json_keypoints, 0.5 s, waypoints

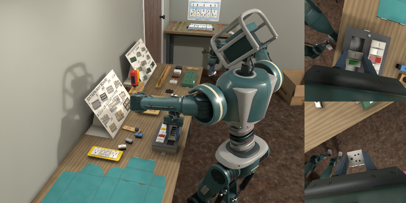R 555 -393 213, 2 1 -100, 43 -90 0, 44. L 306 182 62, -22 27 -94, 77 63 0, 44. Base. Camera -600 961 1047, 69 -49 -53, -59 -81 -2
{"right": {"points": [552.1, -394.3, 333.0, 541.0, -364.3, 213.0, 568.7, -421.6, 213.0]}, "left": {"points": [331.8, 149.3, 174.2, 330.3, 202.1, 61.8, 281.1, 161.8, 61.5]}, "base": [0.0, 0.0, 0.000]}

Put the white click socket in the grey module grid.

{"right": {"points": [551.9, -394.2, 333.1, 543.8, -370.3, 213.1, 565.7, -415.6, 213.1]}, "left": {"points": [331.5, 148.8, 181.3, 335.9, 206.2, 69.0, 275.0, 156.5, 68.7]}}
